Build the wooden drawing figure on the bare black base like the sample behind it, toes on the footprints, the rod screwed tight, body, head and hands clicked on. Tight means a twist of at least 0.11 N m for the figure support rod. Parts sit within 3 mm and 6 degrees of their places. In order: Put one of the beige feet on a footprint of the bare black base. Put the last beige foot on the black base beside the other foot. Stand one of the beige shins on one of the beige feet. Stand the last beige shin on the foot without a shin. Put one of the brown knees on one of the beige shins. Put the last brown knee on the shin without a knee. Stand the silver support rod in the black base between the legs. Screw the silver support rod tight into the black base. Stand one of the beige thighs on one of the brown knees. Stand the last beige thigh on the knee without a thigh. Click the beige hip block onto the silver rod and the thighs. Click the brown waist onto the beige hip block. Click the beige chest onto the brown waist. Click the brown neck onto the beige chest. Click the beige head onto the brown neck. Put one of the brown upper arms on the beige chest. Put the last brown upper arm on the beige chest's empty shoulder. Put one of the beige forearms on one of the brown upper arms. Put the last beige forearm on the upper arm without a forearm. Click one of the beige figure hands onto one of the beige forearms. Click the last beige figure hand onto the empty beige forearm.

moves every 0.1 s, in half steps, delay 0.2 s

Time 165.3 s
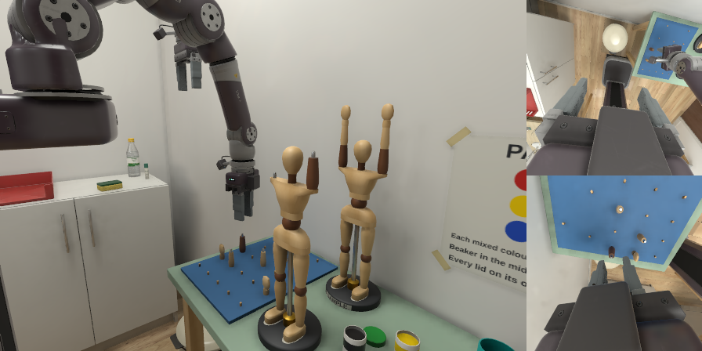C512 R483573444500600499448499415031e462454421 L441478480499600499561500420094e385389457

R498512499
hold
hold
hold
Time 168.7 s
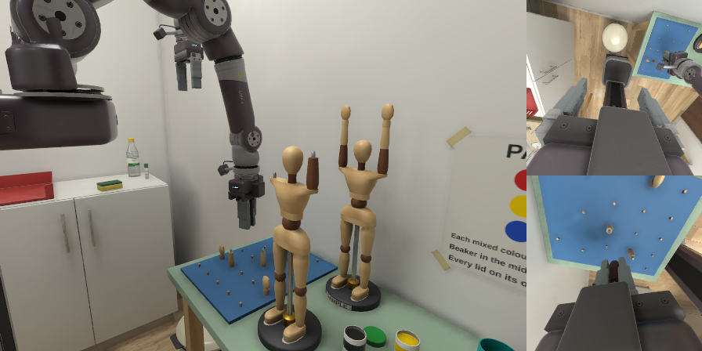C512 R488566426500600501450501413018e468442408 L441478480499600499561500420094e385389457

R519418432
R518420434497498501500
R517420433497496501500
R517418431
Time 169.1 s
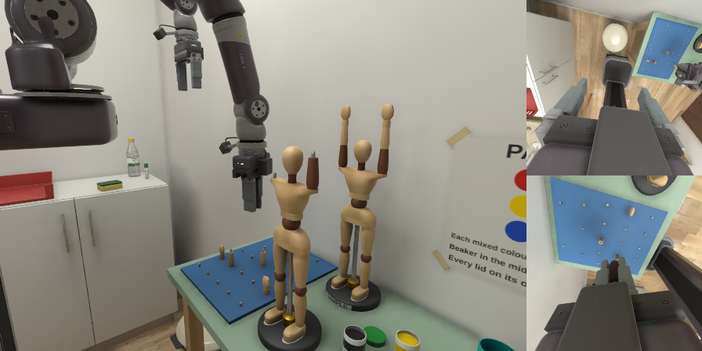C512 R493547411500600501452501412018e466426396 L441478480499600499561500420094e385389457

R519418432498498499500
R517420431497496501500
R519422428
R518426425499498502500
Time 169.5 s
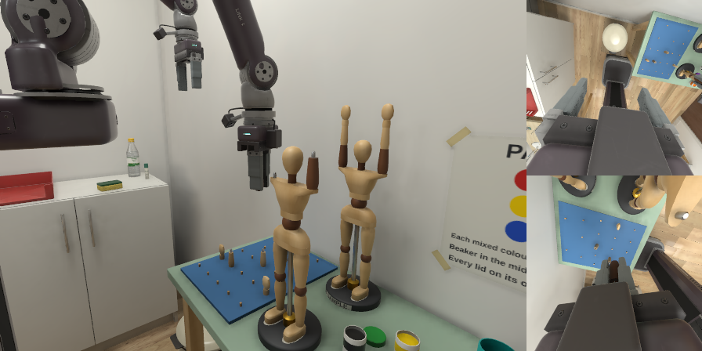C512 R497532398501600501454501411018e461414385 L441478480499600499561500420094e385389457

R517438423500496500500
R515456426498496499500
R512486451
R509512478
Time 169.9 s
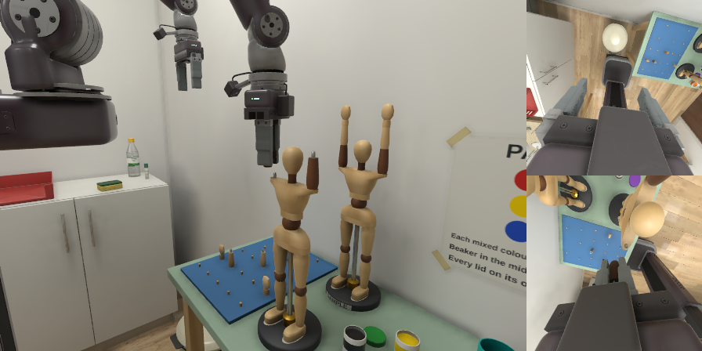C512 R501517381500600501456501410018e457407375 L441478480499600499561500420094e385389457

R507516494
R503508499
hold
hold
